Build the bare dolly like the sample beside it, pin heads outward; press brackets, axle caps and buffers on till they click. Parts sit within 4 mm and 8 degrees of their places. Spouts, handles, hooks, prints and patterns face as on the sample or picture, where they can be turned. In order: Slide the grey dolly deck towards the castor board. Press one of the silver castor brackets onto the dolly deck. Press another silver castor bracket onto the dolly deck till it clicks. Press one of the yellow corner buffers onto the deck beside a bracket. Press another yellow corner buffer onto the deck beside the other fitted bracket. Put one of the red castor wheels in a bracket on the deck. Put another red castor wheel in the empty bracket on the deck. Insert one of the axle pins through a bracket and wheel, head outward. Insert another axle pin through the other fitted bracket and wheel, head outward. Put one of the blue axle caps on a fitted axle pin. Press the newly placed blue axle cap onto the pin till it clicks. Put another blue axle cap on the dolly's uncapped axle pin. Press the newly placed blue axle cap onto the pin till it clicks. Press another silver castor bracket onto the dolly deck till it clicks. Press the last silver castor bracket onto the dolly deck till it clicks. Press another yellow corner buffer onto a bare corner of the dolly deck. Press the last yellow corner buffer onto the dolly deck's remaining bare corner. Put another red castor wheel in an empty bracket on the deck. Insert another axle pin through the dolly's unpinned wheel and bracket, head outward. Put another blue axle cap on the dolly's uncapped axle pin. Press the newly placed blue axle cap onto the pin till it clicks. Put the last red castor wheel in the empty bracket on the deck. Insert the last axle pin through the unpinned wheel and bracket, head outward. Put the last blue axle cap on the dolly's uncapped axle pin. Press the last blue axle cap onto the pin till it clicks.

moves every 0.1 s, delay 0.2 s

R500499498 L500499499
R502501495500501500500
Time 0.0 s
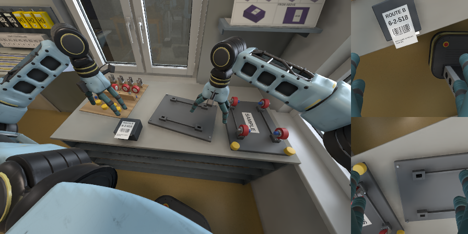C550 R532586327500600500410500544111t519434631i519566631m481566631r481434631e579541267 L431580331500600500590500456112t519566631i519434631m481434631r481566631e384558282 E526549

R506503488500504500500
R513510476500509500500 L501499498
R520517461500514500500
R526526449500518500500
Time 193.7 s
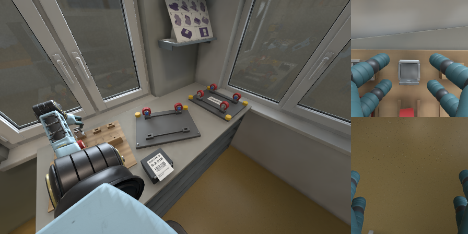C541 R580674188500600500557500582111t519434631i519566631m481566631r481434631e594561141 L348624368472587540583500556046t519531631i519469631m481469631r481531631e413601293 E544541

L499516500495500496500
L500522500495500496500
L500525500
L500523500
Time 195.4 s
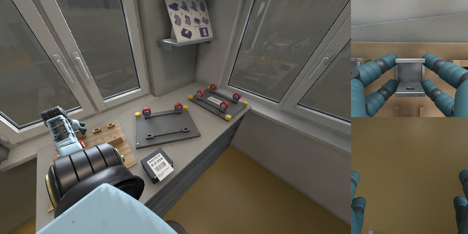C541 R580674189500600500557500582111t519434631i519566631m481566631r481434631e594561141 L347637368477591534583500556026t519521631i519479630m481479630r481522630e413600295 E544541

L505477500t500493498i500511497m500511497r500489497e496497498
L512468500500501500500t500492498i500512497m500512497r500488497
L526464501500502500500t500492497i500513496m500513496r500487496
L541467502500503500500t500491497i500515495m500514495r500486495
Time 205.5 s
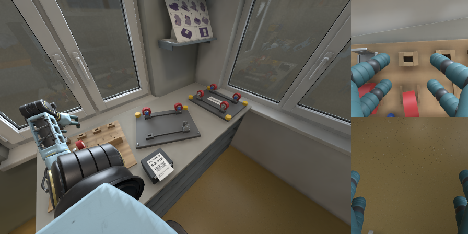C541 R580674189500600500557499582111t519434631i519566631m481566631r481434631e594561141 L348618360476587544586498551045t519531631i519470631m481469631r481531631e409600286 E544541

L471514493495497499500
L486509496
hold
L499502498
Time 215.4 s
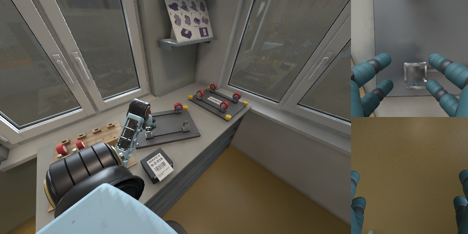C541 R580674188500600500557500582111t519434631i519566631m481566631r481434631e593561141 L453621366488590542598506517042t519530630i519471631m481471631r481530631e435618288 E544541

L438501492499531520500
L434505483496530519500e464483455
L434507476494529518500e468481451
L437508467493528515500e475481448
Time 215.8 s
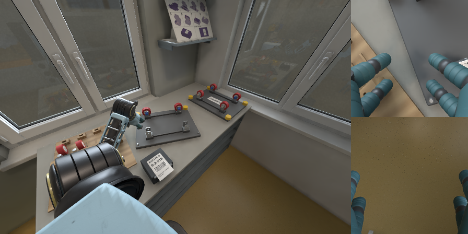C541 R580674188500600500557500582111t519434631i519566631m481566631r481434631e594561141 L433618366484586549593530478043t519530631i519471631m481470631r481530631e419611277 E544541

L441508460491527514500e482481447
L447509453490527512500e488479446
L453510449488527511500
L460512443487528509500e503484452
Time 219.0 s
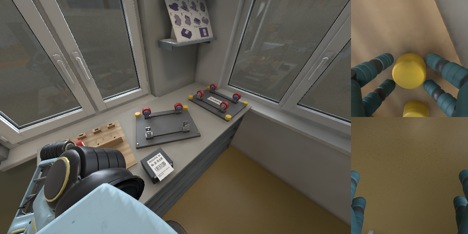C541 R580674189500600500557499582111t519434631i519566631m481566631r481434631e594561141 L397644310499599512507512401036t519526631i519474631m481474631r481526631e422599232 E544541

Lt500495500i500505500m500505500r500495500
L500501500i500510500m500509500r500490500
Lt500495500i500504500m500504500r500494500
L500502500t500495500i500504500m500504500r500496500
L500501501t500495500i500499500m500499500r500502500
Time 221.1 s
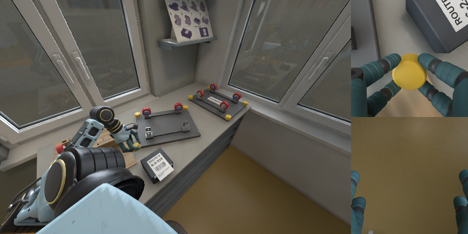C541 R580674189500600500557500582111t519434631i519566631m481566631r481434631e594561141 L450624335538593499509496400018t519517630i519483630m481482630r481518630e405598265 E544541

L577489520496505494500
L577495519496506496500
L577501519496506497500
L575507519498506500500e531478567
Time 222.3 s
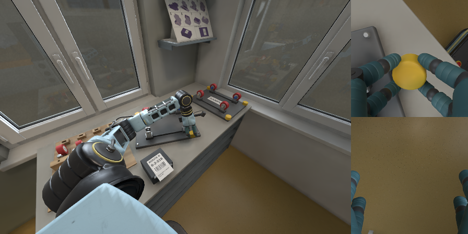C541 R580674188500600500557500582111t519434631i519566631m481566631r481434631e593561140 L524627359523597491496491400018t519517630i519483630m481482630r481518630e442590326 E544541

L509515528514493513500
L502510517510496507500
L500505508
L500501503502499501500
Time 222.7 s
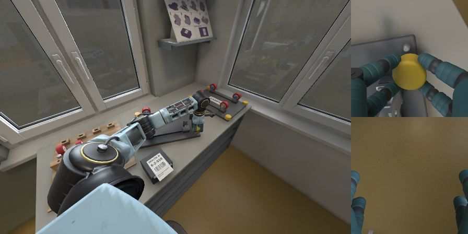C541 R580674188500600500557500582111t519434631i519566631m481566631r481434631e593561140 L530633373500599510506510401018t519517630i519483630m481482630r481518630e463588330 E544541

L500500500t499492497i501518492m501517493r501482492
Li501518492m501517493r501482492
L499500500501500500500i501518492m501517493r501482492
L499499500t499490497i501518492m501517493r501481492
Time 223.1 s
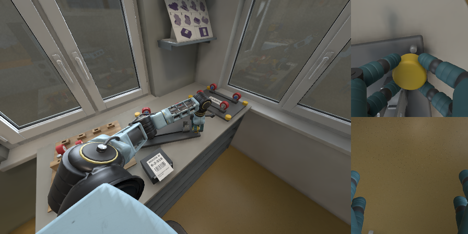C541 R580674188500600500557500582111t519434631i519566631m481566631r481434631e593561140 L530634373499599512507512401019t519517630i519483630m481482630r481518630e464588330 E544541

L500499500i501519492m501518492r501479491
L506501499t499489496i501519492m501519492r501479491
L511503499i501519492m501518492r501479491
L513506500501500499500i501519492m501518492r501480491
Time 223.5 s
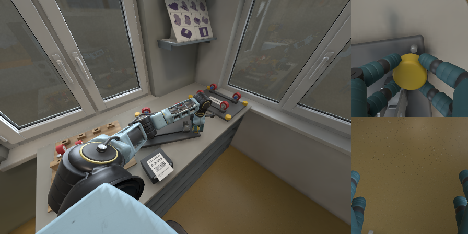C541 R580674188500600500557500582111t519434631i519566631m481566631r481434631e593561140 L530634374499599512507513401019t519518630i519483630m481482630r481518630e464588330 E544541

L511507500
L506510500
L502511500
L500514500
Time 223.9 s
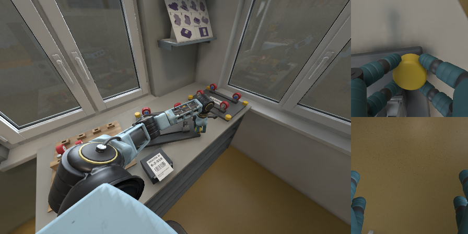C541 R580674188500600500557500582111t519434631i519566631m481566631r481434631e593561140 L534636374500599513507513401019t519518630i519483630m481482630r481518630e468589329 E544541

L499515500
L500516500i501520491m501520492r501478491
L500515500i501519491m501518492r501479491
L500516500t500488496i501521491m501520492r501478491
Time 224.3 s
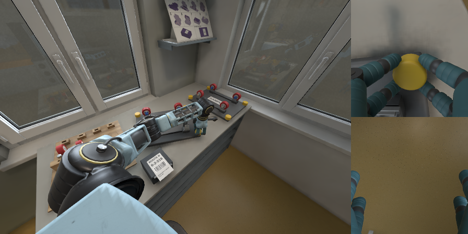C541 R580674188500600500557500582111t519434631i519566631m481566631r481434631e593561140 L535641374500599513507513401019t519518630i519483630m481482630r481518630e469590328 E544541

L500518501t500486494i500524489m500524489r500476489
L500518501t500483493i500528486m500528486r500472486
Lt500482492i500531484m500530484r500470485
L500516502t499482492i500532483m500531483r500470484
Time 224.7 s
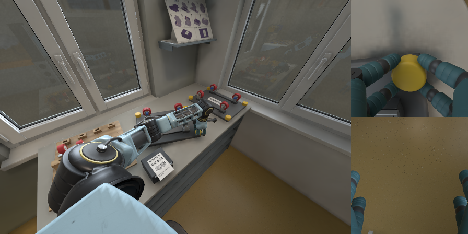C541 R580674189500600501557499582111t519434631i519566631m481566631r481434631e594561142 L535643375500599514507514401018t519516629i519482630m481482630r481517629e470591329 E544541

L500514502t499482492i500532482m500532483r500469484
L500508501
L500502501
L500499501
L500496500
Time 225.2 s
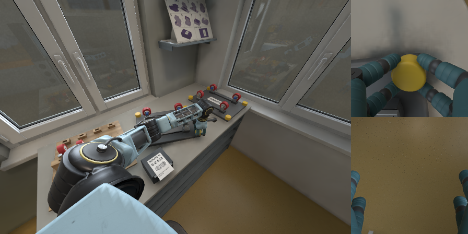C541 R580674189500600501557499582111t519434631i519566631m481566631r481434631e594561142 L535642375500599514507514401017t519516629i519483630m481482630r481516629e470591329 E544541

L500496500
hold
hold
L501498500t499486495i500523490m500522490r500477490
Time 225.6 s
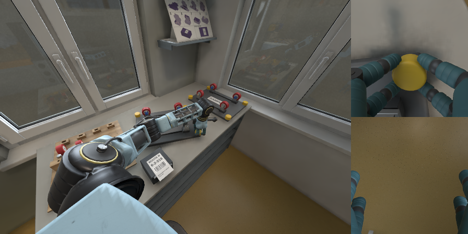C541 R580674188500600500557500582111t519434631i519566631m481566631r481434631e593561140 L535642373500599513506513401017t519516629i519483630m481483630r481517630e469590328 E544541

L501500500t500496499i500507498m500507498r500493498
Lt500501500i500499500m500499500r500501500
L500498500t500503500i500497500m500497500r500503500
L500494500t500505500i500494500m500495500r500505500
L501488498499500499500t499510500i500490500m500491500r500509500
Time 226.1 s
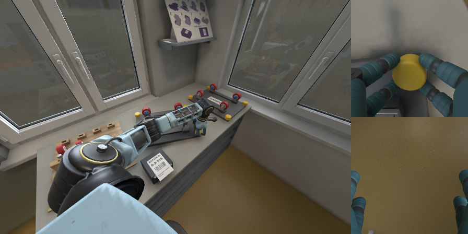C541 R580674188500600500557500582111t519434631i519566631m481566631r481434631e593561140 L535642374500599513507513401022t520519630i519481630m481480630r481520630e469591328 E544541

L503480491496502496500t499511501i500490501m500489501r500511501
L503476482492505493500t499506501i500494500m500494500
L502477469487508487500i500498500m500498500r500503500e479502501
L498481460482510481500
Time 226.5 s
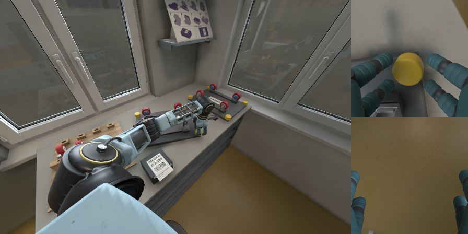C541 R580674188500600500557500582111t519434631i519566631m481566631r481434631e593561140 L535637372503599511506510401041t519529630i519472631m481472631r481528631e468590328 E544541

L484485457480508476500r500499500
L469488460480505473500
L450490469483500475500
L436490477487496478500
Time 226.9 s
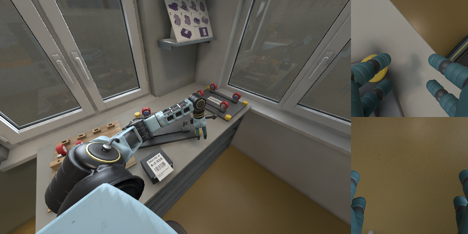C541 R580674188500600500557500582111t519434631i519566631m481566631r481434631e593561140 L534631358526596490495491401043t518529631i519471631m481471631r481530631e457592328 E544541

L428490484491493484500
L425489487495492489500e421479462
L426489488498492494500e437489453
L426490488500491497500
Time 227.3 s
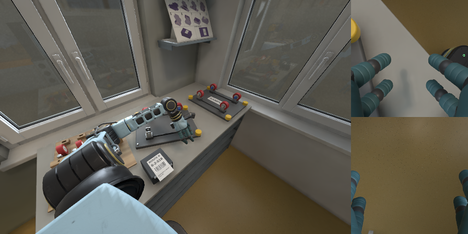C541 R580674188500600500557500582111t519434631i519566631m481566631r481434631e593561140 L513627350550584479497478403043t518529631i519471631m481471631r481530631e428592319 E544541

L424492488501491500500
L423494487502491502500
L423497485503491504500
L424500483503492506500
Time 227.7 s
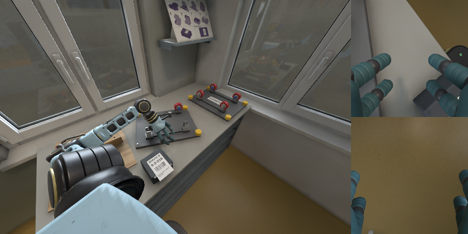C541 R580674188500600500557500582111t519434631i519566631m481566631r481434631e593561140 L484623346556582487508479403043t518529631i519471631m481471631r481530631e406593294 E544541

L424504481503492508500
L425507480503493509500
L426509478503493509500
L426510477503494510500
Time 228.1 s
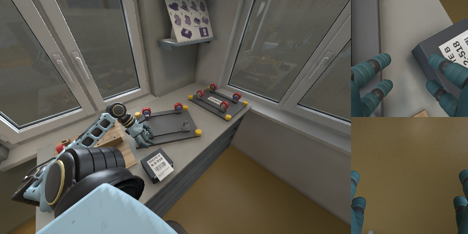C541 R580674188500600500557500582111t519434631i519566631m481566631r481434631e594561141 L461624341552585495518484403043t518529631i519471631m481471631r481530631e403595278 E544541

L426510475503494511500e504496453
L427510474503495512500e508498456
L428511472503495514500
L429511471503496515500e511497463
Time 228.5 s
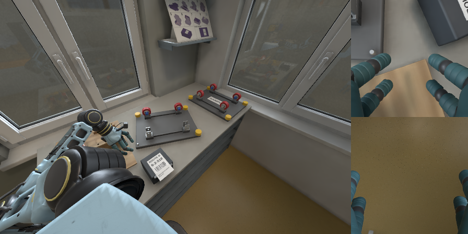C541 R580674189500600500557499582111t519434631i519566631m481566631r481434631e594561141 L431627332541591504528492404043t518529631i519471631m481471631r481530631e403594256 E544541

L430510469503497515500e513499466
L431510468503497516500e514500470
L432511466502497517500e516502473
L433511465501498518500e515501475
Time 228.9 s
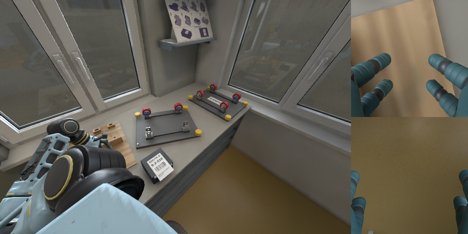C541 R580674189500600500557499582111t519434631i519566631m481566631r481434631e594561141 L410631323528596509532500405043t518529631i519471631m481471631r481530631e406593246 E544541

L438511466501499518500e517506480
L444510468500499517500e516505483
L458509475500499514500e515508489
L471507482499499510500e512509495
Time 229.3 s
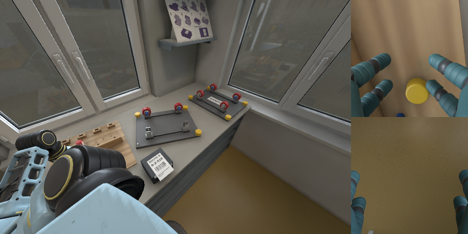C541 R580674189500600500557499582111t519434631i519566631m481566631r481434631e594561141 L386634312508599512533509406043t518529631i519471631m481471631r481530631e412594237 E544541

L485504491500500506500e508508499
L494502496e505505500
hold
hold
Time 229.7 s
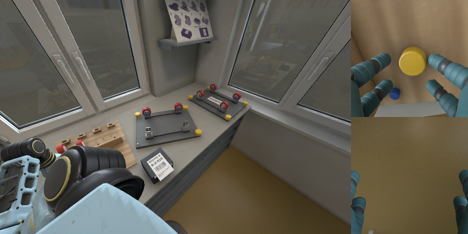C541 R580674189500600500557499582111t519434631i519566631m481566631r481434631e594561141 L377636306497599512532513406043t518529631i519471631m481471631r481530631e416597235 E544541

hold
L500505500499500501500t500498500i500503500m500503500r500497500
L501510500t500491498i500513497m500513497r500486497
L501516501t500497500i500504500m500504500r500495500
L501519501t500490498i500515496m500514496r500485496
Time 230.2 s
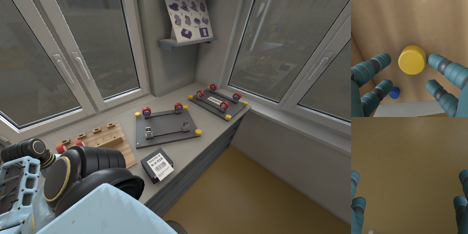C541 R580674189500600500557499582111t519434631i519566631m481566631r481434631e594561141 L376638306496599512532513406040t518528631i519472631m481472630r481528631e417597235 E544541

L500516500t500502501i500496501m500496501r500505501
L500511500m500495502
L500506500i500492502r500510502
Li500494502
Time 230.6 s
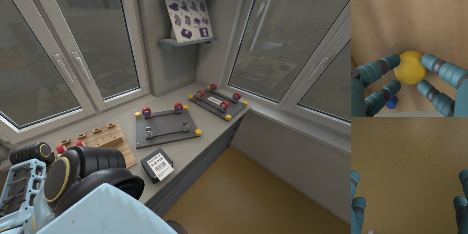C541 R580674189500600500557499582111t519434631i519566631m481566631r481434631e594561141 L377643306496599512532512406023t518521630i519482629m481482629r481517629e418599235 E544541

Li500497501r500502501
Li500499500m500499500
hold
Lt500496500i500505500m500505500r500494500
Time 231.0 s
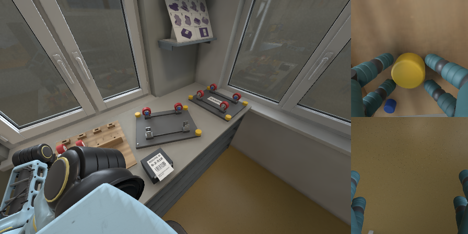C541 R580674189500600500557499582111t519434631i519566631m481566631r481434631e594561141 L377644306495599512532512406036t518526631i519474631m481474631r481527631e419599235 E544541

Li500510500r500490500
L500501500t500496500i500505500m500505500r500495500
Lt500496500i500505500m500505500r500495500
L500502500t500496501i500499500m500505500r500499500
L500501501t500498501m500501500
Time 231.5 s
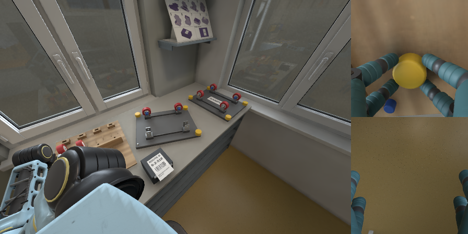C541 R580674189500600500557499582111t519434631i519566631m481566631r481434631e594561141 L377645306495599512532512406026t518521631i519480631m481479631r481521631e419599235 E544541

L501500501t500493497i500514495m500513495r500486495
L502496501499500500500t500485493i500527488m500526488r500474488
L504491503499501500500t500483492i500530486m500529486r500471486
L510484508500503500500t500485493i500526488m500526487r500473487
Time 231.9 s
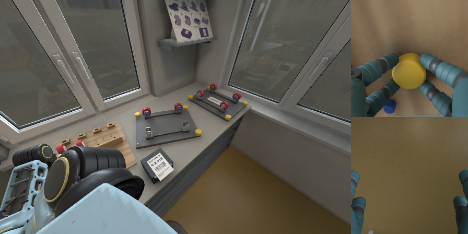C541 R580674189500600500557499582111t519434631i519566631m481566631r481434631e594561141 L377645306495599512532512406021t518518631i519481631m481481631r481518631e419599235 E544541

L519480515500505500500
L531478524500507499500t499486494m500525488
L541479532499510499500t499485494i500526487m500526487r500473486
L549483537500512499500t499484494i500527487m500527487r500472486
